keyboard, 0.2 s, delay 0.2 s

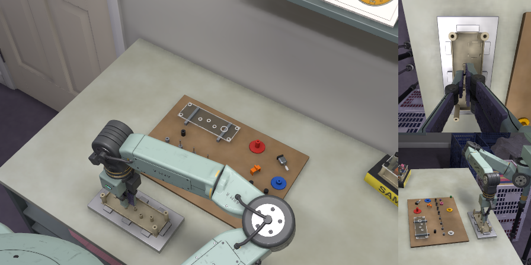R -174 1081 612, 0 100 1, 55 0 84, 2. Base. Camera 1148, 0 80 61, 100 -1 0

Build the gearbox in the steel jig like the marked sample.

> f4 x2
